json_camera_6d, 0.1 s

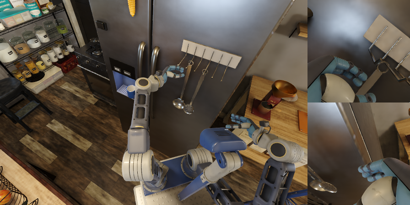R 352 85 679, -78 -13 61, 61 -38 70, 81, tips 13 -10 103, 18 89 104, 3 90 105, -11 90 102. L 138 -149 740, 100 3 6, 1 78 -62, 23, tips 13 -22 104, 20 -57 105, 5 -58 105, -9 -34 55. Camera 1900, 4 -63 -78
{"right": {"position": [0.352, 0.085, 0.679], "rotation": [-0.145, -0.915, -0.376, 0.609, -0.382, 0.695], "gripper": 0.081, "thumb": [0.013, -0.010, 0.103], "index": [0.018, 0.089, 0.104], "middle": [0.003, 0.090, 0.105], "ring": [-0.011, 0.090, 0.102]}, "left": {"position": [0.138, -0.149, 0.740], "rotation": [0.072, -0.620, -0.781, 0.013, 0.784, -0.621], "gripper": 0.023, "thumb": [0.013, -0.022, 0.104], "index": [0.020, -0.057, 0.105], "middle": [0.005, -0.058, 0.105], "ring": [-0.009, -0.034, 0.055]}}

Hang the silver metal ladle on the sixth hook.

{"right": {"position": [0.352, 0.085, 0.679], "rotation": [-0.145, -0.915, -0.376, 0.609, -0.382, 0.695], "gripper": 0.081, "thumb": [0.013, -0.010, 0.103], "index": [0.018, 0.089, 0.104], "middle": [0.003, 0.090, 0.105], "ring": [-0.011, 0.090, 0.102]}, "left": {"position": [0.140, -0.171, 0.759], "rotation": [0.072, -0.619, -0.782, 0.014, 0.784, -0.620], "gripper": 0.024, "thumb": [0.013, -0.021, 0.104], "index": [0.020, -0.057, 0.106], "middle": [0.005, -0.057, 0.105], "ring": [-0.009, -0.034, 0.055]}}
